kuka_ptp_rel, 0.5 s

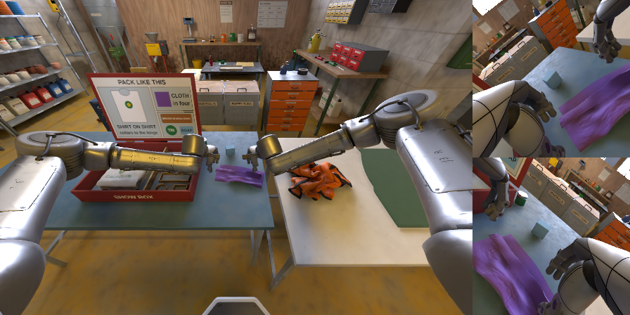R joints 89 44 -113 105 36 -46 103, 686 -79 96, 0 2 -100, 99 17 0, 47, tips 13 20 134, 25 83 135, 6 82 135, -11 83 132. L joints 73 49 -92 106 37 -54 83, 690 113 96, 0 -1 -100, -98 21 0, 48, tips 13 -19 134, 25 -83 135, 6 -83 135, -12 -83 132. Torso joints 703. Base. Head 0 42. Camera 140 0 649, 74 0 -67, 0 -100 0

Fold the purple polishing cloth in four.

R: PTP_REL {A1 -2.69, A2 -2.22, A3 0.07, A4 -2.79, A5 0.63, A6 -6.38, A7 7.66}
R: GRIP(22.2)
R: SET_thumb({thumb_x 0.5, thumb_y 8.5, thumb_z -2.5})
R: SET_index({index_x -0.5, index_y -5.9, index_z -1.0})
R: SET_middle({middle_x 0.0, middle_y -3.5, middle_z -1.5})
R: SET_ring({ring_x 0.0, ring_y -3.0, ring_z 0.1})
L: PTP_REL {A1 -1.07, A2 -5.05, A3 -0.40, A4 -7.89, A5 0.03, A6 2.04, A7 -1.32}
L: GRIP(30.8)
L: SET_thumb({thumb_x 0.4, thumb_y -9.1, thumb_z -1.5})
L: SET_index({index_x 0.0, index_y 6.4, index_z -1.0})
L: SET_middle({middle_x -0.1, middle_y 4.5, middle_z -0.5})
L: SET_ring({ring_x 0.0, ring_y 3.1, ring_z 0.1})
SET_torso({t1 2.9})
